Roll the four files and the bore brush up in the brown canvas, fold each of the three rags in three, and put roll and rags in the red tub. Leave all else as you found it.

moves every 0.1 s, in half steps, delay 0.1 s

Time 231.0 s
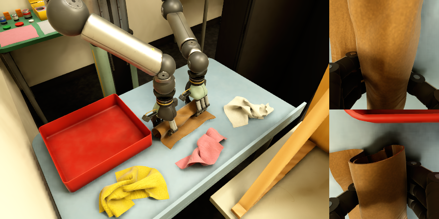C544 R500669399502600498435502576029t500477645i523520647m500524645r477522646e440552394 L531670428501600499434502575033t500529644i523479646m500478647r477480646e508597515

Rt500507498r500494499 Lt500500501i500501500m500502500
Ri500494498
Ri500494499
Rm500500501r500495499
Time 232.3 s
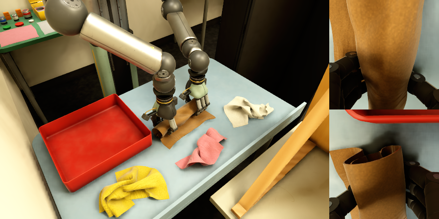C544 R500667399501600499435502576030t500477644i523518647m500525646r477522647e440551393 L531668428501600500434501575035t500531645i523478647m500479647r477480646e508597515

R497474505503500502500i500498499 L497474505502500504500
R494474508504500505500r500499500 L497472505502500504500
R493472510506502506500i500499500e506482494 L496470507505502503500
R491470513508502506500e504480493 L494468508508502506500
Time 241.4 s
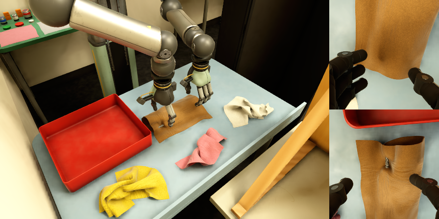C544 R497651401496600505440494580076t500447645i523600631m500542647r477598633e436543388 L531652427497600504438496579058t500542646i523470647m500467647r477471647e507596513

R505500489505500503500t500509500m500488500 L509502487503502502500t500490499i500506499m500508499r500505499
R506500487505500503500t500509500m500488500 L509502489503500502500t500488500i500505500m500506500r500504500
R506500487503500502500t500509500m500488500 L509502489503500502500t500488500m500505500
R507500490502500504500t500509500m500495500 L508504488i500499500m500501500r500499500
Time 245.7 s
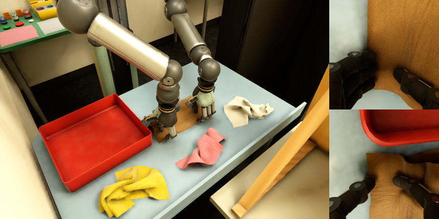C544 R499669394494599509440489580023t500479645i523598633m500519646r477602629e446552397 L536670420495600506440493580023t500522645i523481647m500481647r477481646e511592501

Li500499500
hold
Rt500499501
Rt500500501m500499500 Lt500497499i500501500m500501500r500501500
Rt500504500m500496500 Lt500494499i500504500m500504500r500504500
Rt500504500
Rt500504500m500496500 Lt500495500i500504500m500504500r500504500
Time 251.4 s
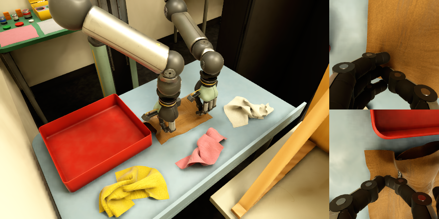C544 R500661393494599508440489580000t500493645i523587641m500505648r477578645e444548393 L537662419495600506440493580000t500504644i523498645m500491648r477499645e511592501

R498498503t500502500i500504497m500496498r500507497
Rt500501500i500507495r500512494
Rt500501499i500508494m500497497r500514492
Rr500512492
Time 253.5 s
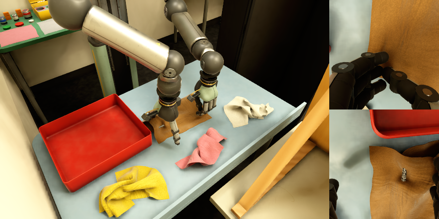C544 R500661394494599509440489580126t500425645i523574646m500575646r477575647e444548393 L537662419495600506440493580000t500506644i523497646m500492648r477498646e511592501

Rm500498502
Rm500497502
R502498497497500498500 L502498501498500499500
R510496488492500494500e499492497 L502500501497500498500
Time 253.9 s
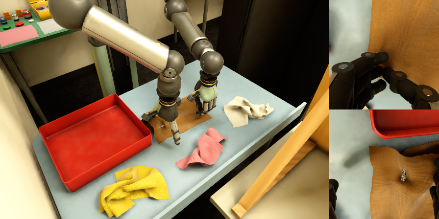C544 R500661394493599509440489580126t500425645i523574647m500575646r477574647e444548393 L537662419495600506440493580000t500506644i523497646m500492648r477498646e511592501

R519494474486500488500e498486492 L501502498495500497500
R530492462478500483500e492490490 L502502497494500494500
R535490454473500480500 L506504494493500493500
R536490452473500480500 L506506494492498494500
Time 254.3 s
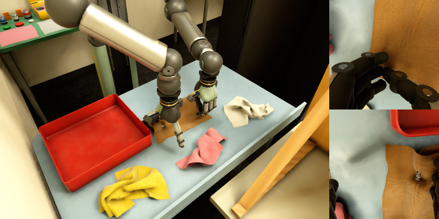C544 R504660388501600498440502580126t500425645i523574647m500574647r477574647e442545391 L537662418498600503440497580000t500506644i523497646m500492648r477498646e512592502

R531492456476500482500 L506506494493498496500
R524494471483500486500 L505508496495500497500
R514500483488500492500 L502510497
R504508493 L500514500498500499500
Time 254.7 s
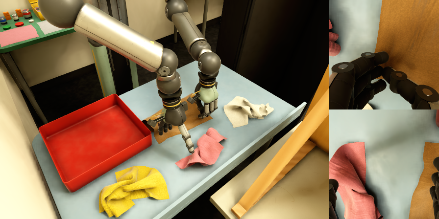C544 R511659378514597482442523578126t500425645i523574647m500574647r477574647e440545390 L539664416502600498440503580000t500506644i523497646m500492648r477498646e512593503

R500516500 L500518500
R499522502 L502520501
R499522504 L500518500
R501518503 L499516502
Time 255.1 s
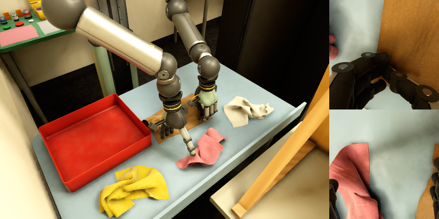C544 R512661377515597479442526577126t500425645i523574647m500574647r477574647e441547391 L539668416502600497440503580000t500506644i523497646m500492648r477497646e513592503

R498512503 L499510502
Lt500496498i500502500m500506498r500501500
Lt500488494i500506498m500509497r500505498
Lt500481490i500509496m500513495r500509496
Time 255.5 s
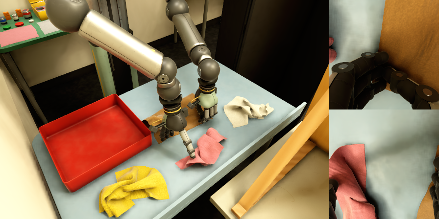C544 R512665377515597479442526577126t500425645i523574647m500574647r477574647e442549393 L539670415502600497440504580000t500506644i523497646m500492647r477498646e513592502

Lm500514494
hold
R500500500498500499500
Rr500500499
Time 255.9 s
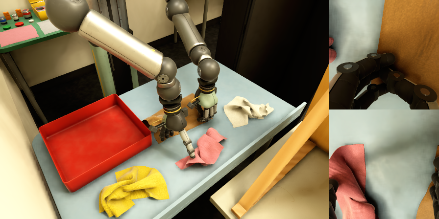C544 R512665377515597479442526577126t500425645i523574647m500574647r477574647e442549393 L539670415502600497440504580000t500501642i523505642m500491648r477506642e513592502

R499500502
hold
Rr500499500
hold
hold
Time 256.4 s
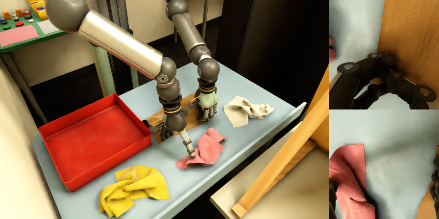C544 R512665377515597479442526577126t500425645i523574647m500574647r477574646e441549393 L539670415502600497440504580000t500501642i523506642m500491648r477506642e513592502

hold
Rm500499500r500500501
hold
hold
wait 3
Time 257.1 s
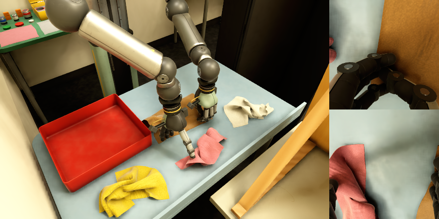C544 R512665377515597479442526577126t500425645i523574647m500574647r477574647e441549393 L539670415502600497440504580000t500501642i523506642m500491648r477506642e513592502

hold
hold
hold
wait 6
Rr500500499
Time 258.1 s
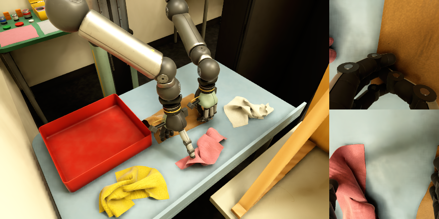C544 R512665377515597479442526577126t500425645i523574647m500574647r477574647e441549393 L539670415502600497440504580000t500501642i523506642m500491648r477506642e513592502

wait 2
Rm500501500
hold
Rr500500501
hold
Rr500500501
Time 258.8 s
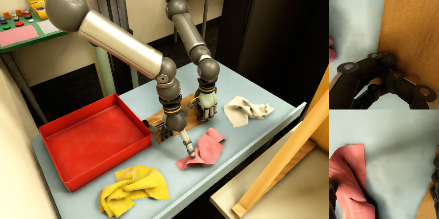C544 R512665377515597479442526577126t500425645i523574647m500574647r477574646e441549393 L539670415502600497440504580000t500501642i523506642m500491648r477506642e513592502

hold
hold
hold
Rm500499500
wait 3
Rr500500499
hold
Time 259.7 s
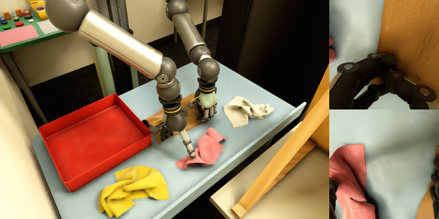C544 R512665377515597479442526577126t500425645i523574647m500574647r477574647e441549393 L539670415502600497440504580000t500501642i523506642m500491648r477506642e513592502

hold
hold
hold
Rm500501500
hold
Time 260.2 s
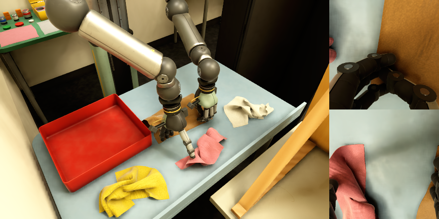C544 R512665377515597479442526577126t500425645i523574647m500574647r477574646e441549393 L539670415502600497440504580000t500501642i523506642m500491648r477506642e513592502

Rr500500501
R501500498 L501504503
R502498497 L502504501
R506498494497500498500 L504504498500500500500
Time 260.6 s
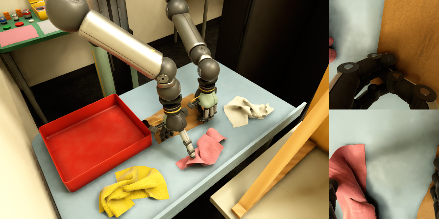C544 R512665377515597479442526577126t500425645i523574646m500575646r477575646e442549393 L539670415502600497440504580000t500501642i523506642m500491648r477506642e513592502

R508498491m500499500 L506504494
R509498489497500498500 L507502493
R510498488495500497500 L508502491498500499500
R509498489495500497500r500498501 L507504493
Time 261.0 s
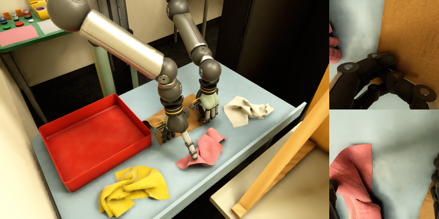C544 R514665375517596478442528577126t500425645i523574646m500574646r477575646e442549393 L541670413503600497440504580000t500501642i523506642m500490648r477506642e514591500

R508498488r500497501 L506504494
R506498492497500498500 L505502496
R504498493497500498500 L504502498
hold
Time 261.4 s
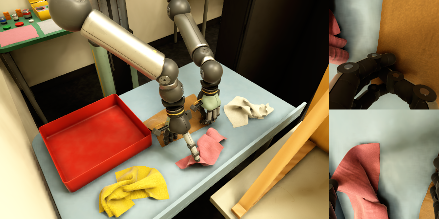C544 R516664372518595476443530576126t500425645i523574646m500574646r477575646e443549393 L542670412503600496440505580000t500501642i523506642m500490648r477506642e515590498

R500500500r500497501
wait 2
L501504503
hold
L501502503500500500500
hold
L499504504m500517493
hold
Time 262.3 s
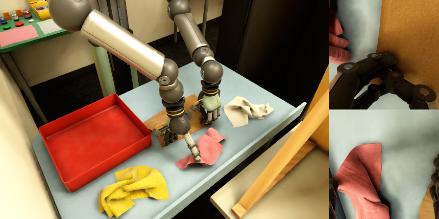C544 R516664372518595476443530576126t500425645i523574646m500574646r477574647e443549393 L542670411503600496440505580000t500501642i523506642m500490648r477506642e515590498

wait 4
Rr500497500
hold
hold
Rr500499500
hold
Rr500501500
Rr500501501
hold
hold
Rr500501500
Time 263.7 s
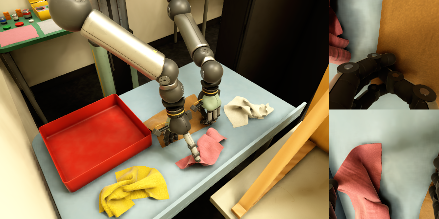C544 R516664372518595476443531576126t500425645i523574646m500574646r477573647e443549393 L542670411503600495440506580000t500501642i523506642m500490648r477506642e515590498

hold
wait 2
Rr500501499
hold
hold
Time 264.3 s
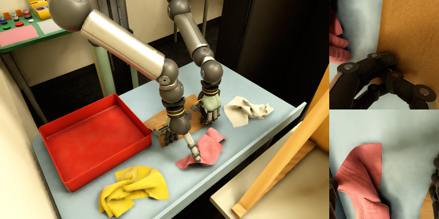C544 R516664372518595476443531576126t500425645i523574646m500574646r477573647e443549393 L542670411503600495440506580000t500501642i523506642m500490648r477506642e515590498

Rr500502499
hold
hold
Rr500501500
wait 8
Rm500500501
Rr500499500
hold
